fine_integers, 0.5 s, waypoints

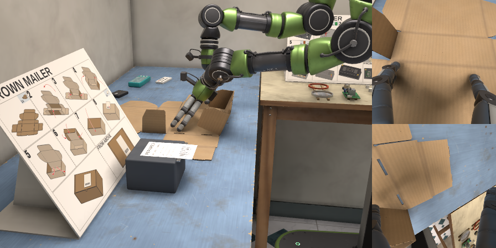R 486 -171 876, -12 -42 -90, -17 -88 44, 126, tips 0 -103 126, 12 99 132, -12 102 129. L 578 21 817, 58 0 -81, -5 -100 -4, 126, tips 0 78 144, 12 -72 147, -12 -79 144. Base. Camera 431 1221 1252, 10 -93 -35, -99 -11 -1
48624,-17073,87594,26769,-2666,-1095,12610,0,-10350,12624,1151,9935,13203,-1152,10221,12883,57789,2089,81739,-29719,987,-9539,12610,0,7802,14370,1151,-7202,14713,-1151,-7905,14365,0,0,0

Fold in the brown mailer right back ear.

50332,-19744,90067,25374,-8190,-1800,12610,0,-10250,12624,1151,10363,12702,-1151,10268,12908,57627,2325,80360,-29613,1025,-9311,12079,0,6631,14830,1152,-6738,14863,-1151,-6786,14871,7,0,0
